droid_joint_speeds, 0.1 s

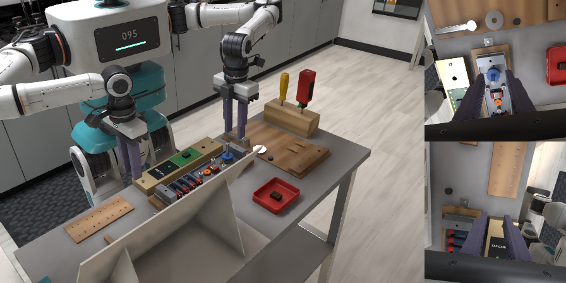R joints 90 46 -91 122 -91 90 -18, 371 -165 103, 0 0 -100, -100 -8 0, 30. L joints 98 38 -96 106 -84 87 -18, 438 144 128, 0 0 -100, 100 7 0, 39. Torso joints 392. Base. Camera 1088 -489 696, -64 53 -55, 65 76 -2

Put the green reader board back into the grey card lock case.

[-0.09, -0.71, -0.02, -0.10, -0.10, -0.02, 0.61, 0.77, 0.14, 0.55, 0.09, 0.06, 0.10, 0.23, -0.46, 0.56, 0.000, 0.000, 0.000, 0.00]
